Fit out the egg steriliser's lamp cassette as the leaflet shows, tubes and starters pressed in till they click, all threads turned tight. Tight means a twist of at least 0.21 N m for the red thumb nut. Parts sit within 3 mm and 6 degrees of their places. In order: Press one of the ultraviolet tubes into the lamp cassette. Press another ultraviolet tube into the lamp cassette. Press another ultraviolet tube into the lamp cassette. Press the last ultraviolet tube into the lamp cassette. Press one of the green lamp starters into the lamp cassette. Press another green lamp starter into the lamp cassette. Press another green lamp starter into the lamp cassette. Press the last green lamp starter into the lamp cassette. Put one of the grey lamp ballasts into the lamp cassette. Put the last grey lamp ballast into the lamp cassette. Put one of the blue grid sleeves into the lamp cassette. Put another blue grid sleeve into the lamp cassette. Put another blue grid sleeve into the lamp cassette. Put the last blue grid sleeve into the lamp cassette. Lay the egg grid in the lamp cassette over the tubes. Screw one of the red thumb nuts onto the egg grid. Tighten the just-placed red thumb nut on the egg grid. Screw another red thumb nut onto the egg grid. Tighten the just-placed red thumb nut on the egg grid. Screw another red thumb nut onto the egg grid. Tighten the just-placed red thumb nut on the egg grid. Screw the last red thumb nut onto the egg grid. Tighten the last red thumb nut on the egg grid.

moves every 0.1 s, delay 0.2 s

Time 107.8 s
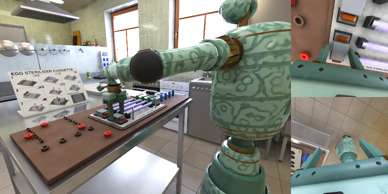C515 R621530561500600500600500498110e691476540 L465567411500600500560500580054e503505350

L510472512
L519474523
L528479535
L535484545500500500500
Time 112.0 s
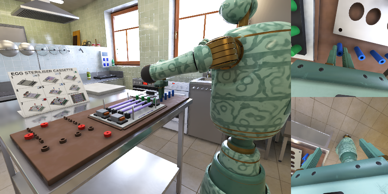C515 R621530561500600500600500498110e691476540 L527567497500600500559500580017e506517429

L487467477500500500500
L481470467
L476476458e479487460
L473481451
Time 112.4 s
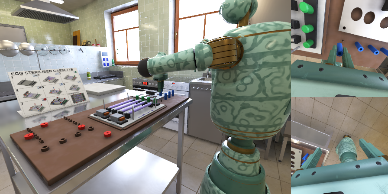C515 R621530561500600500600500498110e691476540 L524554492499600501560500580017e502509424

L471486448
L470489447
L470492447
L470494446
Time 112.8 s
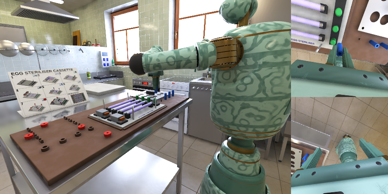C515 R621530561500600500600500498110e691476540 L515546473499600501560500580017e494504405

L470496446
L469497446
L470499446
L470500446
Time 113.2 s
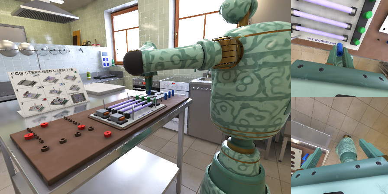C515 R621530561500600500600500498110e691476540 L503543451499600501560500580017e493502381

L470501447
L471502449
L476502457
L482501468
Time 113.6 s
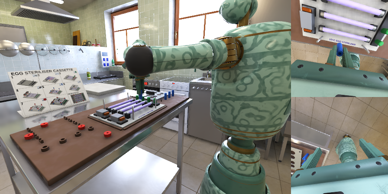C515 R621530561500600500600500498110e691476540 L492543428500600501560500580017e499500358

L489501480
L495500491
hold
hold
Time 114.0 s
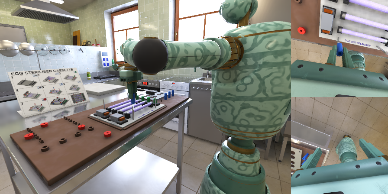C515 R621530561500600500600500498110e691476540 L485544414500600500560500580017e505498346

hold
L500505500
L500510500
L500512500
L500509500
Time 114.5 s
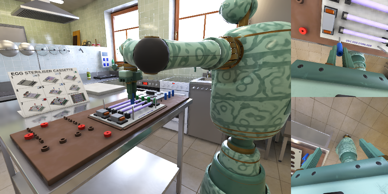C515 R621530561500600500600500498110e691476540 L484544414500600500560500580017e505497345

L500505500
hold
hold
hold
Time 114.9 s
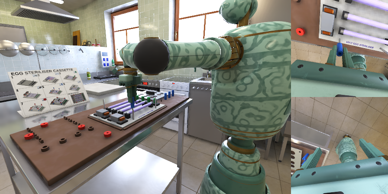C515 R621530561500600500600500498110e691476540 L484548414500600500560500580017e506498345

L501502501498500502500
L502505502497500503500
L502507502
L501507501
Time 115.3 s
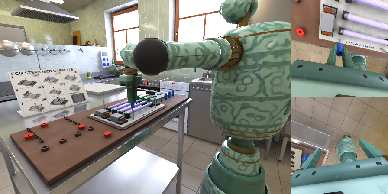C515 R621530561500600500600500498110e691476540 L484549414498600498560503580017e505498345

L501508500500500500500
L500509500
L500514500502500498500
L499519499504500497500
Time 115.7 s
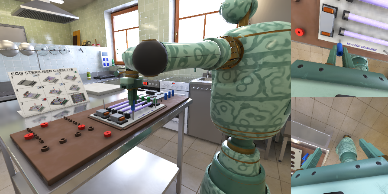C515 R621530561500600500600500498110e691476540 L484552414497600497559505580017e505499346

L499523499
L499521499
L500516500
L500510500
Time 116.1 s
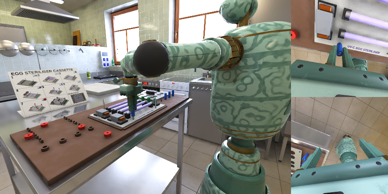C515 R621530561500600500600500498110e691476540 L484561414500600500559500580017e505500345

L500505500
hold
hold
L500500500500500500518
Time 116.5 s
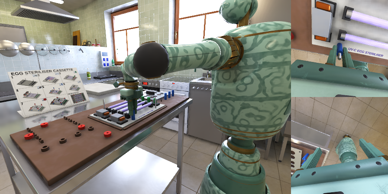C515 R621530561500600500600500498110e691476540 L484564414499600500559500580017e505501346

L500499500
L500498500
L500495499
L500485499
L501474500
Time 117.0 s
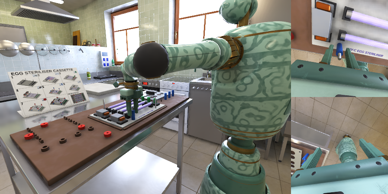C515 R621530561500600500600500498110e691476540 L484564414499600500559500580035e505501346

L503466504
L506465510
L513472522
L521480534
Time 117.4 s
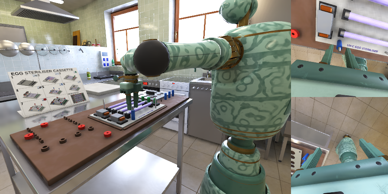C515 R621530561500600500600500498110e691476540 L485553415499600500559500580035e505499346

L528487546
L531492552
L533496554e483505557
L533499554e488502559
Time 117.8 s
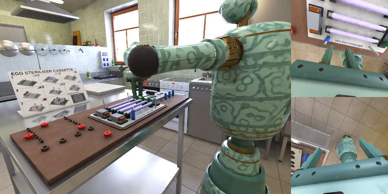C515 R621530561500600500600500498110e691476540 L491546428499600500559500580035e499502357

L533500553
L534502554
L534504554
L533505554
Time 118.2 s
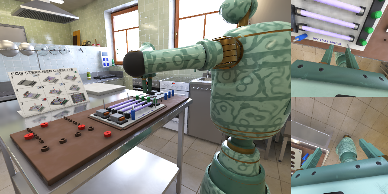C515 R621530561500600500600500498110e691476540 L506545454499600500560501580035e493504388

L533506554
L533506554
L533507554
L532508554
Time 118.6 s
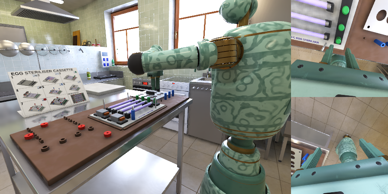C515 R621530561500600500600500498110e691476540 L517547474499600499559501580035e495504407

L531510552
L529510548
L523509538
L516507527
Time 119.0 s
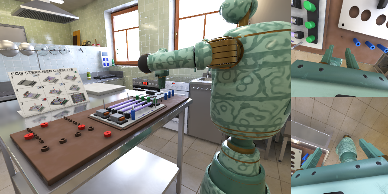C515 R621530561500600500600500498110e691476540 L529550497499600499559501580035e505505430

L508504514
hold
hold
hold
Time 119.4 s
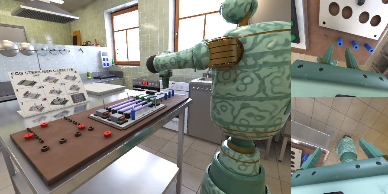C515 R621530561500600500600500498110e691476540 L536553509499600499559501580035e514507442

hold
hold
hold
L499500499
hold
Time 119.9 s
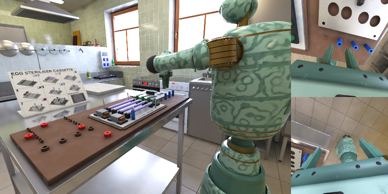C515 R621530561500600500600500498110e691476540 L536553509499600500559500580035e514507441

L500500500
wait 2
L500508499e501510499
L501517500
L501526500
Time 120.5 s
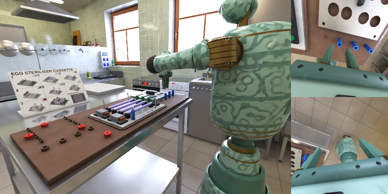C515 R621530561500600500600500498110e691476540 L536553509500600500559500580035e513507441

L501528500
L501525499
L500518499
L500510499
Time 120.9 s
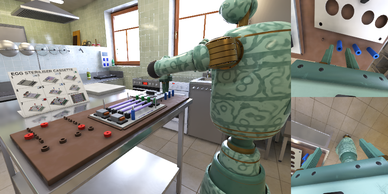C515 R621530561500600500600500498110e691476540 L536562509500600500559500580035e515514441

hold
hold
L500499500
L500499500500500500465
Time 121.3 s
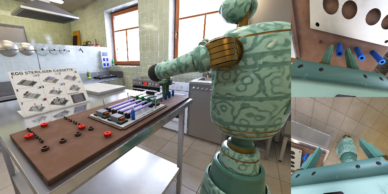C515 R621530561500600500600500498110e691476540 L536567509499600500559500580035e516518440

hold
hold
hold
L500498499
L499487499
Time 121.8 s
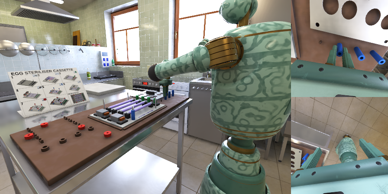C515 R621530561500600500600500498110e691476540 L536567509500600500559500580017e516518441

L497475498
L490467493
L481467488500500500500
L467471481
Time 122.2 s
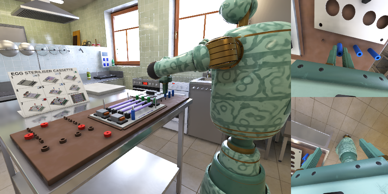C515 R621530561500600500600500498110e691476540 L535561509499600500560500580017e514514440

L457475475
L451480471
L447484469
L446488468
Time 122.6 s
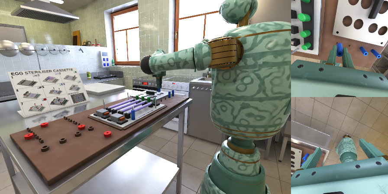C515 R621530561500600500600500498110e691476540 L518548498499600501559500580017e504506428

L445491468
L445494468
L445495468
L445496468
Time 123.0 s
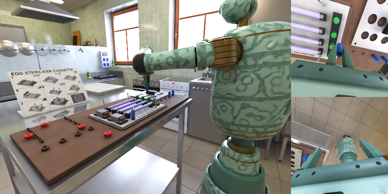C515 R621530561500600500600500498110e691476540 L496544484500600501560500580017e496504413

L445497468
L445498468
L445499468
L445499468
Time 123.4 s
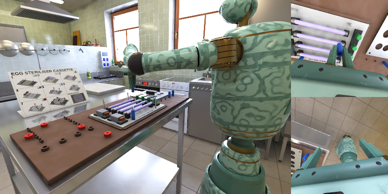C515 R621530561500600500600500498110e691476540 L476543471500600501560499580017e494504404

L445500468
L447501470
L450502472
L460501477
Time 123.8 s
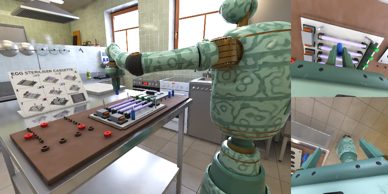C515 R621530561500600500600500498110e691476540 L454543457500600501560499580017e493505399

L472501484
L486500492
hold
L500499501
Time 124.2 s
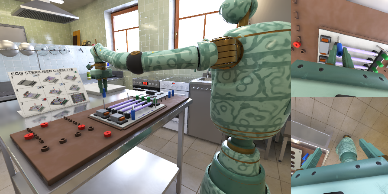C515 R621530561500600500600500498110e691476540 L439544448500600501559499580017e493503401

hold
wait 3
L501499500
hold
hold
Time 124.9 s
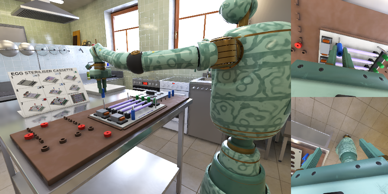C515 R621530561500600500600500498110e691476540 L439544448500600501560500580017e494503402

L500505499
L500510499
L500511499
L500509500
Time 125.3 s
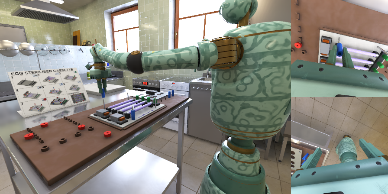C515 R621530561500600500600500498110e691476540 L439545448500600500560500580017e494504402

L501505500
hold
hold
L501502501498500501500
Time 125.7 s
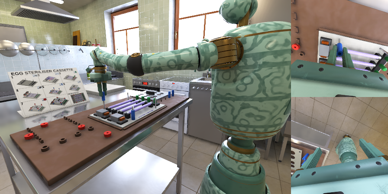C515 R621530561500600500600500498110e691476540 L439548448500600500560500580017e494505401

L502505502497500502500
L502507502498500502500
L502507501
L501508501
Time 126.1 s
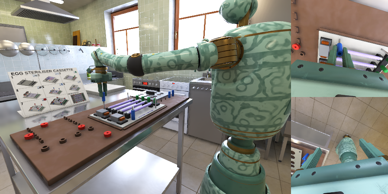C515 R621530561500600500600500498110e691476540 L439550448497600497559504580017e494506402

L501509501
L501514500502500498500
L500520499503500497500
L500523500503501498500
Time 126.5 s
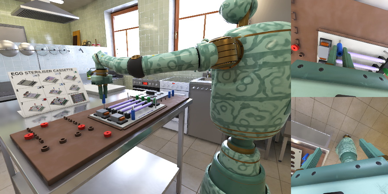C515 R621530561500600500600500498110e691476540 L439553448497600497559504580017e494507402

L500521500
L501516500
L501511500
L500505500
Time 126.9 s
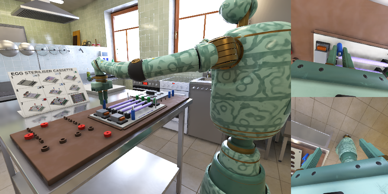C515 R621530561500600500600500498110e691476540 L439561448500600501560500580017e495511401

hold
hold
hold
L501500500500499500518
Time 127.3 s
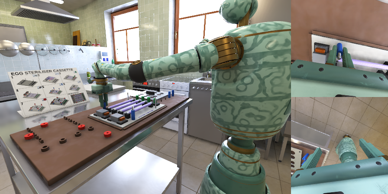C515 R621530561500600500600500498110e691476540 L439564448499600501560500580017e495513401

hold
L500498500
L500494499
L500483499
L501472500
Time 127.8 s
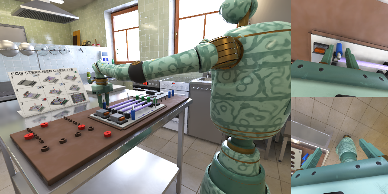C515 R621530561500600500600500498110e691476540 L439564448499600501559500580035e495513401

L505466503
L512466507
L525472515
L538480523
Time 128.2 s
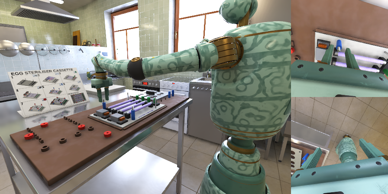C515 R621530561500600500600500498110e691476540 L440555448499600501559500580035e494509401

L549488530
L555492534
L557496535
L557498535
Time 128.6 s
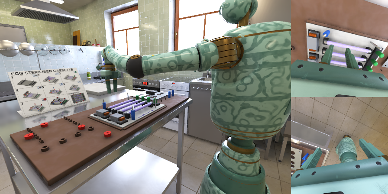C515 R621530561500600500600500498110e691476540 L453545458499600501559500580035e494507399

L558500536
L558501536
L558502536
L557503535
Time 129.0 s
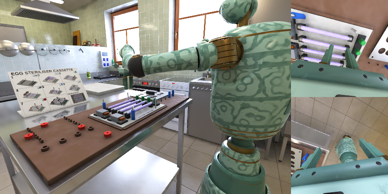C515 R621530561500600500600500498110e691476540 L476544473498600500559501580035e495507405

L556504535
L557505535
L557505535
L556505534
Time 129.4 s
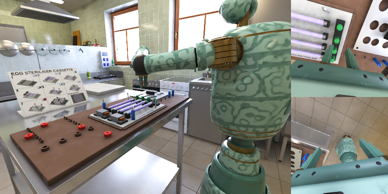C515 R621530561500600500600500498110e691476540 L499546489499600500559500580035e499506419

L556506535
L556507534
L555508534
L551509532
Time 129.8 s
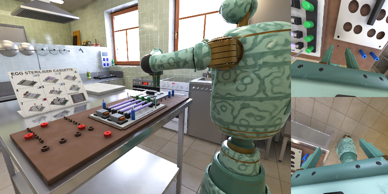C515 R621530561500600500600500498110e691476540 L521548505499600500559501580035e508506435

L541507525
L529505517
L515503509
hold
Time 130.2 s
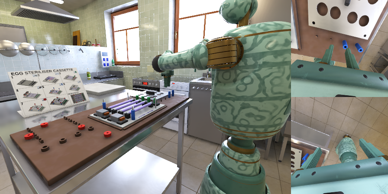C515 R621530561500600500600500498110e691476540 L541552519499600500559501580035e523506450

hold
hold
hold
hold
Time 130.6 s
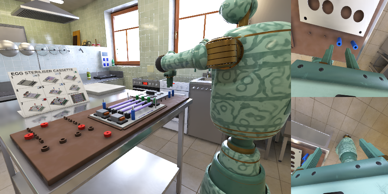C515 R621530561500600500600500498110e691476540 L545553521499600500559500580035e526507452

hold
L499499499
hold
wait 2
L500508500
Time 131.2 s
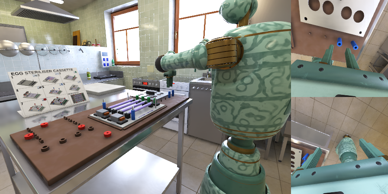C515 R621530561500600500600500498110e691476540 L545553521499600500559500580035e526507452

L500518500
L500526499
L500528499
L500525499
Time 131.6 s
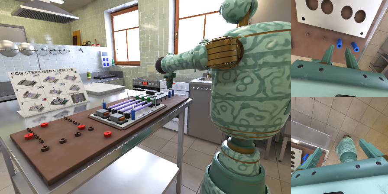C515 R621530561500600500600500498110e691476540 L545558521499600500559500580035e526509452

L501519500
L501510500
hold
hold
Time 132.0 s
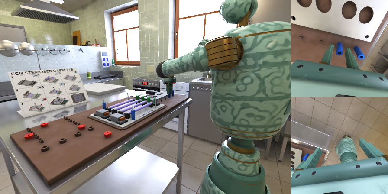C515 R621530561500600500600500498110e691476540 L545567521499600500559500581035e527515451

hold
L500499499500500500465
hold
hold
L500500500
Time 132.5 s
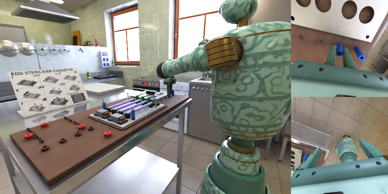C515 R621530561500600500600500498110e691476540 L545567521499600500559500580017e527516451

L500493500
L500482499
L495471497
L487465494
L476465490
